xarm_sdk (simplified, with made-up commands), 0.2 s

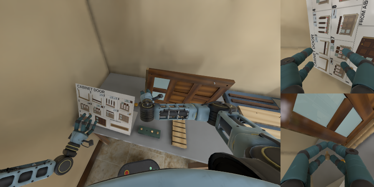R 512 -121 980, 84 -22 -49, -54 -38 -75, 0, tips 19 -6 131, 19 7 131, -19 14 131, -19 -12 131. L 412 248 936, 92 -38 0, 0 0 -100, 66, tips 18 41 131, 19 -41 131, -19 -41 131, -19 41 131. Base. Camera 129 -11 1464, 63 -10 -77, -16 -99 0
right.set_servo_cartesian([512.2, -120.8, 980.4, -123.3, -25.7, -88.5])
right.set_gripper_position(0)
right.move_thumb(18.7, -6.3, 130.6)
right.move_index(18.6, 6.8, 130.8)
right.move_middle(-18.6, 13.9, 131.4)
right.move_ring(-18.6, -12.3, 131.2)
left.set_servo_cartesian([411.6, 247.6, 936.3, -89.8, -0.1, -112.6])
left.set_gripper_position(502)
left.move_thumb(18.2, 41.3, 131.0)
left.move_index(18.6, -40.9, 131.1)
left.move_middle(-18.6, -40.9, 130.7)
left.move_ring(-18.6, 41.3, 131.2)
base.move(0.0, 0.0, 0.0)

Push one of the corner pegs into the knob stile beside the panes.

right.set_servo_cartesian([523.0, -135.5, 1055.1, -100.0, -17.3, -105.8])
right.move_thumb(18.7, -4.1, 129.7)
right.move_index(18.6, 3.4, 129.3)
right.move_middle(-18.6, 7.8, 129.5)
right.move_ring(-18.6, -6.6, 129.4)
left.set_servo_cartesian([411.6, 247.5, 936.2, -89.8, 0.0, -112.5])
left.set_gripper_position(501)
left.move_thumb(18.2, 41.1, 131.0)
left.move_index(18.6, -40.9, 131.2)
left.move_middle(-18.6, -41.9, 130.7)
left.move_ring(-18.6, 41.2, 131.3)
base.move(-0.1, 0.0, 0.0)
